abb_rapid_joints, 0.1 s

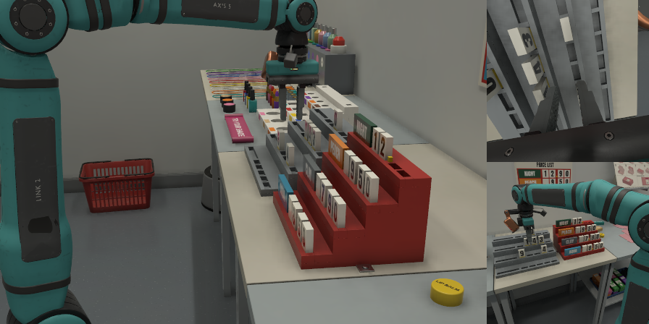R joints -43 -2 98 -1 84 -64, 484 397 143, 0 -1 -100, -95 -30 0, 26. Camera 624 -823 432, -19 93 -31, 98 20 -1
MoveAbsJ [-43.4,-1.6,98.1,-0.5,83.7,-64.2], vmax, fine, tool0;
g_MoveTo 25.8;

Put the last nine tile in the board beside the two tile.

MoveAbsJ [-47.4,-0.8,99.4,-0.1,81.4,-60.3], vmax, fine, tool0;
